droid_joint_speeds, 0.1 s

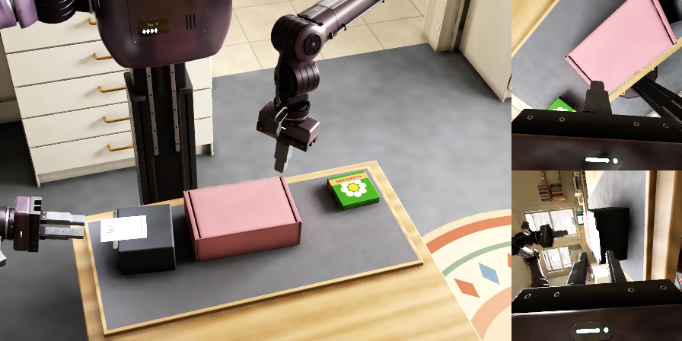R joints 72 80 -116 94 3 63 -39, 425 -257 1002, 14 97 -21, -4 -20 -98, 28. L joints 111 48 -107 116 -75 12 -68, 439 155 1084, 5 -12 -99, -73 -68 5, 0. Torso joints 822. Base. Camera 1502 -222 2151, -69 21 -69, 28 96 2

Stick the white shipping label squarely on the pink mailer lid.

[-0.05, -0.06, 0.03, 0.05, 0.04, -0.11, 0.02, 0.74, 0.00, 0.00, 0.00, 0.00, 0.00, 0.00, 0.00, 1.00, 0.000, 0.000, 0.000, 0.00]
